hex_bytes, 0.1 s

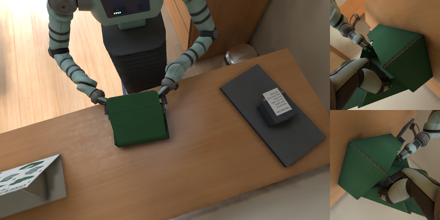R -252 878 273, 16 13 -98, 99 -2 16, 0, tips 13 34 103, 19 44 105, 4 46 103. L -44 882 310, 19 13 -97, 98 2 20, 0, tips 11 -33 103, 15 -43 105, 3 -44 103. Base. Camera 983, -3 94 34, 100 3 0

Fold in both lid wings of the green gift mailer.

800800800800800800FFF8008008008008008007FF80E80A806807805800800800FFF800800800800800800800800800800800800
